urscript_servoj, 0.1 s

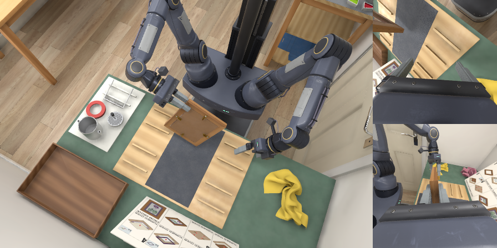R joints -14 8 -8 94 50 78 69, 411 -49 281, -1 92 -38, 96 11 25, 18. L joints -23 2 -33 107 12 59 11, 417 230 116, 25 -45 -86, -42 75 -52, 110. Torso joints 350. Base. Camera 776 136 1113, -33 -17 -93, -46 89 0
servoj([-0.2384, 0.1477, -0.1397, 1.6348, 0.8663, 1.3675, 1.2022]) # right
rq_move(214) # right
servoj([-0.3962, 0.0269, -0.5737, 1.8707, 0.2176, 1.0257, 0.1937]) # left
rq_move(0) # left
set_torso([0.350])
set_base([0.000, 0.000, 0.0000])

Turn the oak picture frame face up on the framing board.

servoj([-0.2787, 0.2725, -0.2236, 1.4589, 0.9133, 1.4272, 1.5602]) # right
rq_move(255) # right
servoj([-0.3963, 0.0265, -0.5736, 1.8697, 0.2174, 1.0275, 0.1939]) # left
set_base([0.000, 0.000, 0.0002])
